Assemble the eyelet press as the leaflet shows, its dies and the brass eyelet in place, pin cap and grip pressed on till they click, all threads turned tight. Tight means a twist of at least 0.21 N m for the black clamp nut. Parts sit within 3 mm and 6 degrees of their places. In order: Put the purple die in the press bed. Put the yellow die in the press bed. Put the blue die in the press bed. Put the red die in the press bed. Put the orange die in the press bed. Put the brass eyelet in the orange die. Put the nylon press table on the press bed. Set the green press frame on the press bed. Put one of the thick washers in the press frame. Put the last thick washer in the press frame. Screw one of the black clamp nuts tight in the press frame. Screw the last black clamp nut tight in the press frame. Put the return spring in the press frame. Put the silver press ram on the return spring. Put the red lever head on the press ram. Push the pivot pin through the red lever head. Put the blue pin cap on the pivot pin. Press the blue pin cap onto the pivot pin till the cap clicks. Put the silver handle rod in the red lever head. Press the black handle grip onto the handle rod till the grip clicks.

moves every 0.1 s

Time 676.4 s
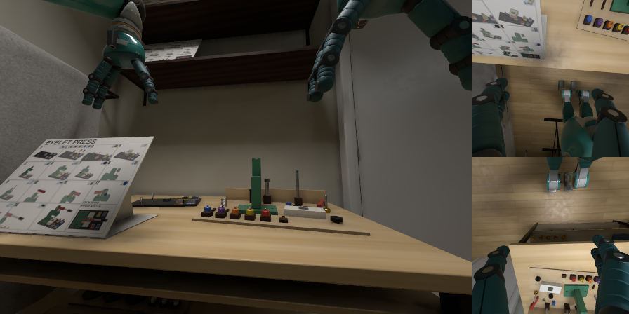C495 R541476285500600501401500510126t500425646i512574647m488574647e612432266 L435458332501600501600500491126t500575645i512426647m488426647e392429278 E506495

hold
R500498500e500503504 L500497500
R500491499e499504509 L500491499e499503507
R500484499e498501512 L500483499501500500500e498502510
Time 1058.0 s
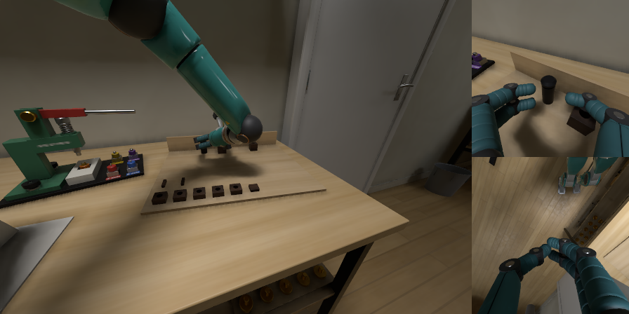C526 R589481227501600501420500560000t500493645i512503646m488503646e614441160 L473549387440540569576500566040t500529630i512472630m488472630e462471325 E537526

L500500500
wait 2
L497503502
L493507505500500499500
L489510509
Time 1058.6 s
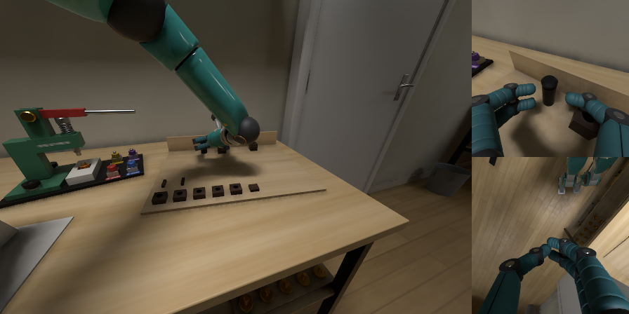C526 R589481227501600501420500560000t500493645i512503646m488503646e614441160 L471551388440540569575499566040t500529630i512472630m488472630e461472325 E537526

L487510512500500499500
L489508511
L494505507
L497502503
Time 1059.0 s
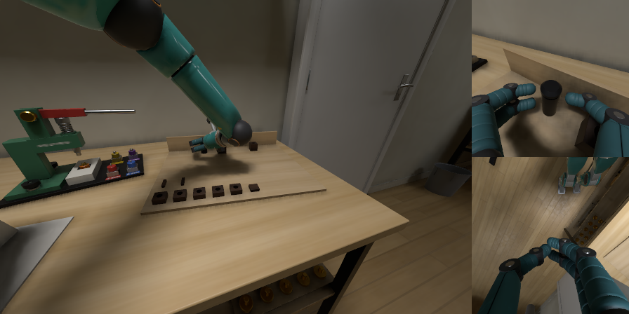C526 R589481227501600501420500560000t500493645i512503646m488503646e614441160 L467554392440541569575499566040t500529630i512472630m488472630e460475325 E537526

hold
hold
Lt500495500i500504500m500504500
Lt500487500i500512500m500512500
hold
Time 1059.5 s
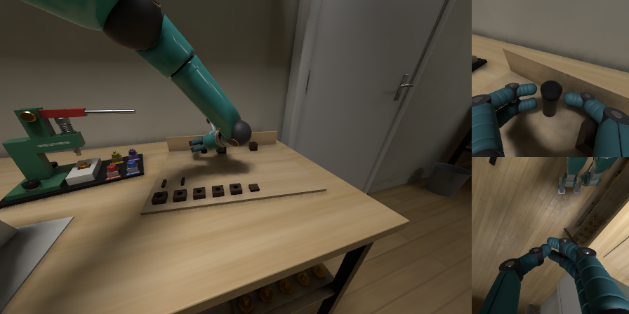C526 R589481227501600501420500560000t500493645i512503646m488503646e614441160 L467554392440541569576499566032t500525630i512476630m488476630e459475325 E537526

Lt500491500i500512500m500512500
Lt500497500i500505500m500499500
Lt500503498i500502499m500502499
Lt500496494i500506496m500507496
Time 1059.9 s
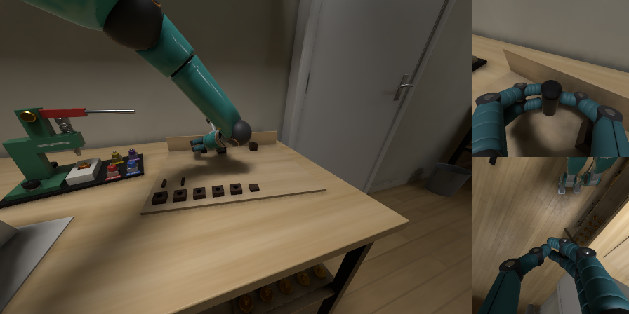C526 R589481227501600501420500560000t500493645i512503646m488503646e614441160 L467554392440541569576499566021t500520631i512483631m488481631e459475325 E537526

Lt500489491i500511493m500513493
Lt500487492i500511494m500512494
Lt500485492i500513494m500514494
Lt500485493
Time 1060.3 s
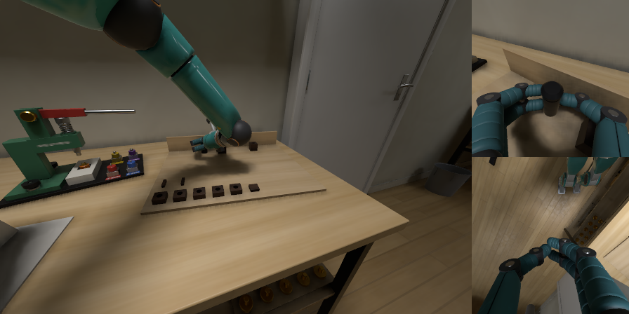C526 R589481227501600501420500560000t500493645i512503646m488503646e614441160 L467554392440541569576499566017t500519628i512485629m488484629e459475325 E537526

hold
hold
L498491500498501502500t500485492i500513494
L495481499494503506500
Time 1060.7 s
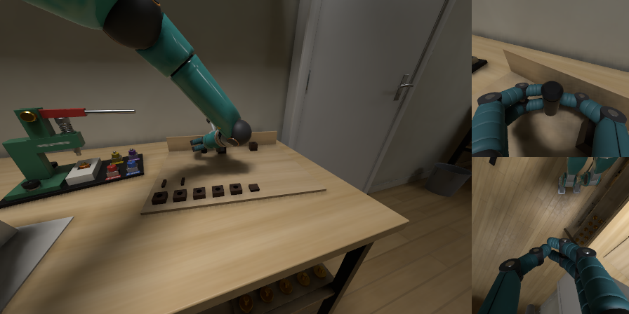C526 R589481227501600501420500560000t500493645i512503646m488503646e614441160 L467552392440541569576501565017t500519628i512485630m488485630e459474325 E537526

L487475496487505514500
L479475494481507521500e481478503
L476476493477509523500e479478503
L476477493475509524500e478480502
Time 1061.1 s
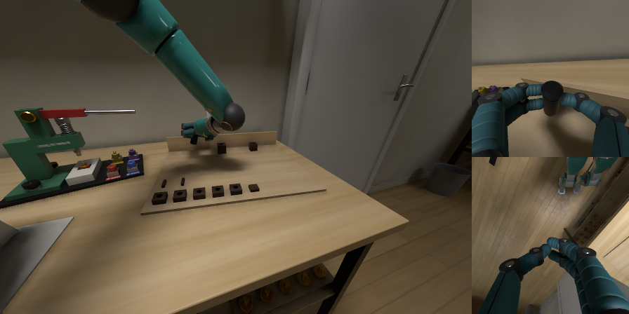C526 R589481227501600501420500560000t500493645i512503646m488503646e614441160 L459542390436542565577536552017t500519628i512486630m488485630e451464327 E537526

L476477493474509524500e477482501
L476476493474509523500
L476476493474510522500e479481498
L476476493473510522500e477484497
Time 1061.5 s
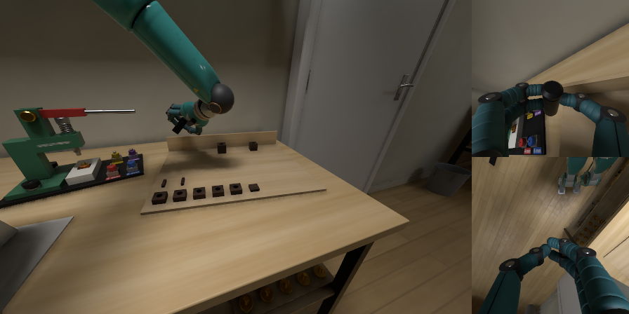C526 R589481227501600501420500560000t500493645i512503646m488503646e614441160 L449532386431543558563575519017t500519628i512486630m488485630e442455327 E537526

L476476493473510522500
L477478493473510521500
L478479494474509519500e481486496
L479481494476508516500e479491496
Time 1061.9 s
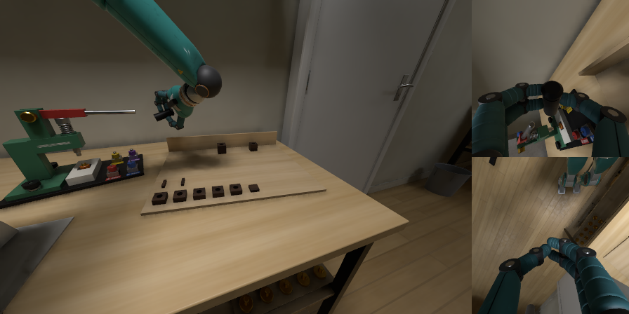C526 R589481227501600501420500560000t500493645i512503646m488503646e614441160 L438522383426543552537590478017t500519628i512486630m488485630e433448325 E537526

L483490495480507513500
L488498497485505510500
L493506498491502507500
L497508499496501503500
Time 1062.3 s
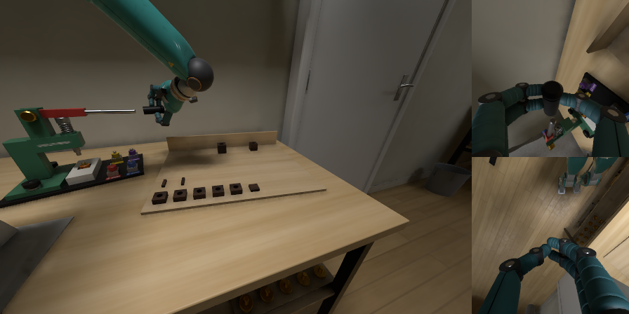C526 R589481227501600501420500560000t500493645i512503646m488503646e614441160 L433520381423543548521587455017t500519628i512486630m488485630e429447324 E537526

L499506500
Lt500485493i500513493m500514493
hold
hold
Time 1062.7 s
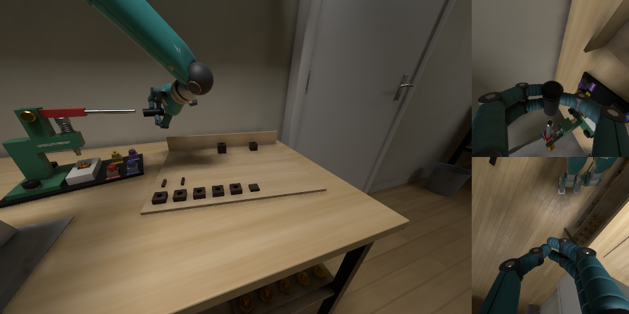C526 R589481227501600501420500560000t500493645i512503646m488503646e614441160 L432522381423543548520587454017t500519629i512486630m488485630e430448324 E537526

hold
hold
L500500499
L500499497
L499498496
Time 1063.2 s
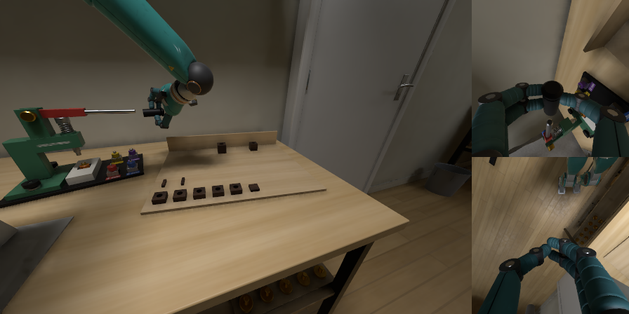C526 R589481227501600501420500560000t500493645i512503646m488503646e614441160 L432522381423543548520587454017t500519629i512486630m488485630e429448324 E537526

L498498495
L498498495500500501500
L498498495
L498498495499499501500
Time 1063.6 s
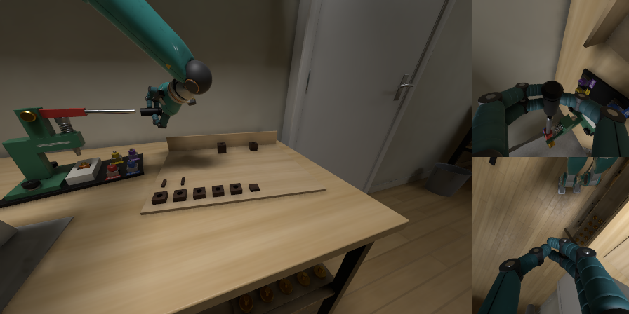C526 R589481227501600501420500560000t500493645i512503646m488503646e614441160 L432521379423542548519587454017t500519629i512486630m488485630e428447324 E537526

L498498495
L499498495
L498498495i500514492
L497499496
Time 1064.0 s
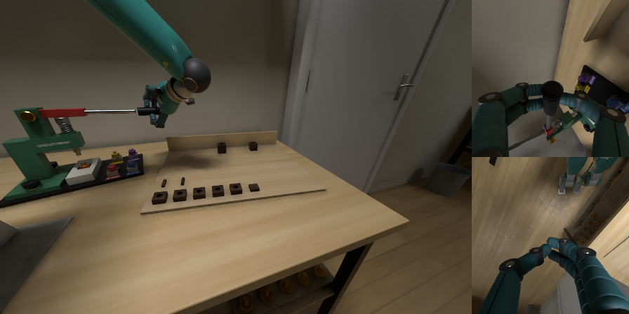C526 R589481227501600501420500560000t500493645i512503646m488503646e614441160 L431520376422542547519587454017t500519629i512486630m488485630e427446323 E537526

L495499497
L495500497
L495500497
L495500497
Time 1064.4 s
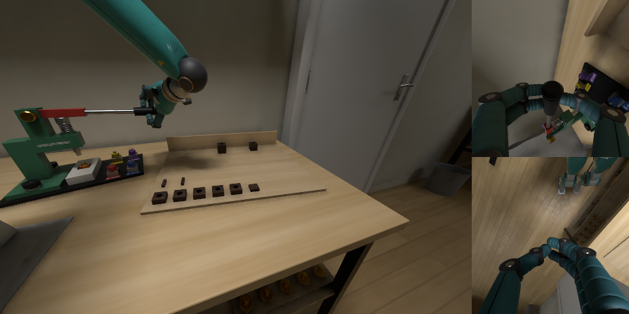C526 R589481227501600501420500560000t500493645i512503646m488503646e614441160 L429520375422542547519587454017t500519629i512486630m488485630e425446323 E537526

L495500497
L495500498
L495500498
L495500497
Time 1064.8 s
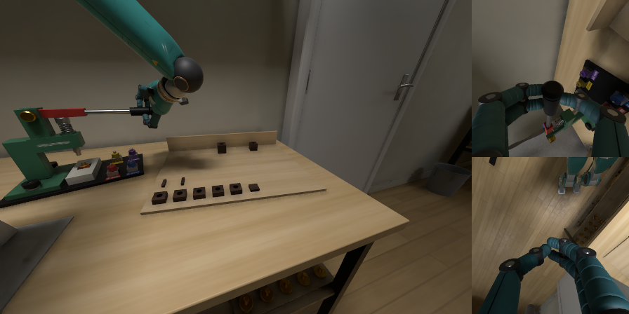C526 R589481227501600501420500560000t500493645i512503646m488503646e614441160 L427520374422542547519587454017t500519629i512486630m488485630e423445322 E537526

L494499497
L494499497
L495500497
L495500497
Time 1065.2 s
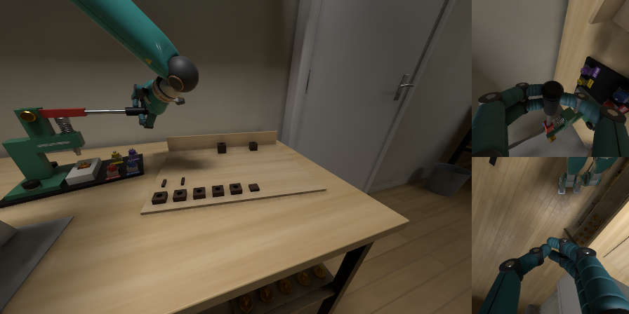C526 R589481227501600501420500560000t500493645i512503646m488503646e614441160 L425520373422542547519587454017t500519629i512486630m488485630e420445321 E537526

L495500498
L495500498
L495500497
L495500497
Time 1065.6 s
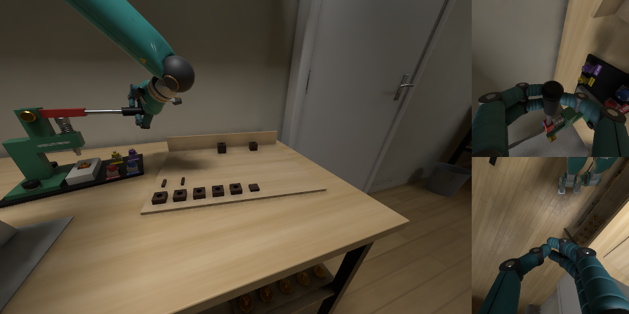C526 R589481227501600501420500560000t500493645i512503646m488503646e614441160 L422520372422542547519587454017t500519629i512486630m488485630e418445321 E537526

L494500497
L494500497
L495500497
L495500498
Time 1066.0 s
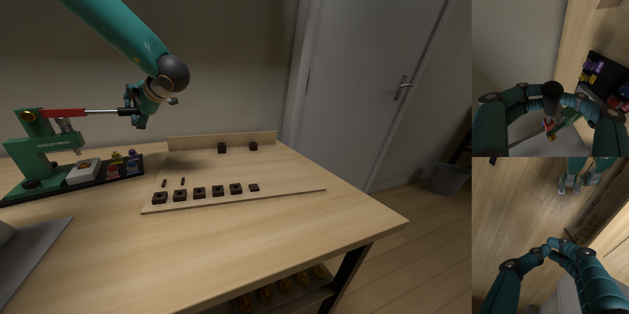C526 R589481227501600501420500560000t500493645i512503646m488503646e614441160 L420519370422542547519587454017t500519629i512486630m488485630e416444320 E537526

L495500498
L495500497
L494500497e491503497
L493500496e490504497
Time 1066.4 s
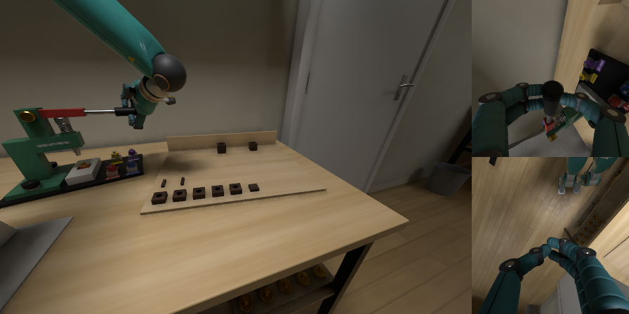C526 R589481227501600501420500560000t500493645i512503646m488503646e613441160 L419519370423542547519587454017t500519629i512486630m488485630e414445319 E537526

L491500495
L490500496
L490500496
hold
